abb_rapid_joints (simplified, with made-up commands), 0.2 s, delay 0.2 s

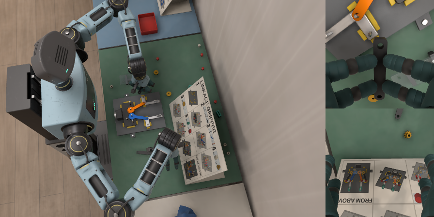R joints 76 70 -69 121 -90 99 140, 403 -274 181, 0 0 -100, 0 100 0, 112, tips 19 -66 131, 19 66 131, -19 66 131, -19 -66 131. L joints 90 43 -107 129 -101 77 -126, 334 112 70, 0 0 -100, -83 55 0, 5, tips 19 11 108, 19 -10 108, -19 -11 108, -19 11 108. Torso joints 704. Base. Camera 346 -531 1371, 5 36 -93, 98 -18 -2
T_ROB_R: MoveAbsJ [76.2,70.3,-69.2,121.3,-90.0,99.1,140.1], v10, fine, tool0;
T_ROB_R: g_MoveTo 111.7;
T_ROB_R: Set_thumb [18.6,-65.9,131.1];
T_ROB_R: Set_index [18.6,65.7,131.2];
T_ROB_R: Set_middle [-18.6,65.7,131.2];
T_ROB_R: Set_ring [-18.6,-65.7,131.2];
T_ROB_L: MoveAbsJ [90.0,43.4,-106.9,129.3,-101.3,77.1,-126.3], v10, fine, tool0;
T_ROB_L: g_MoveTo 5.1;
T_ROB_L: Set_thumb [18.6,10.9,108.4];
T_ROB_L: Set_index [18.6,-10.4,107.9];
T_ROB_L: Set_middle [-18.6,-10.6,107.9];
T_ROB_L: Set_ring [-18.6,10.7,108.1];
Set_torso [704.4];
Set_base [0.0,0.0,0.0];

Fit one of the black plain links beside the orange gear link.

T_ROB_R: MoveAbsJ [76.2,70.4,-69.2,121.4,-90.0,99.0,140.1], v10, fine, tool0;
T_ROB_L: MoveAbsJ [89.1,31.9,-107.8,131.7,-102.8,76.8,-147.8], v300, fine, tool0;
T_ROB_L: g_MoveTo 0.0;
T_ROB_L: Set_thumb [18.6,7.8,105.4];
T_ROB_L: Set_index [18.6,-5.6,104.8];
T_ROB_L: Set_middle [-18.6,-5.9,104.8];
T_ROB_L: Set_ring [-18.6,5.6,104.6];
Set_base [0.2,0.2,0.0];
